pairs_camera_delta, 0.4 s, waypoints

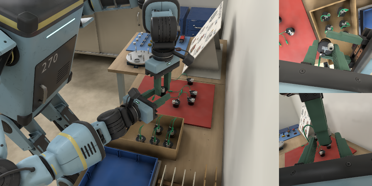R 72 3 802, 73 -42 53, 68 40 -61, 43. L 77 -13 797, 4 81 59, -73 43 -54, 32. Base. Camera 667, -4 -80 -60

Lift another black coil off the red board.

R: position x=+3 y=-1 z=+2 rotation rx=-0.1 ry=+0.0 rz=+0.1 | L: position x=+0 y=+0 z=+0 grip=-32
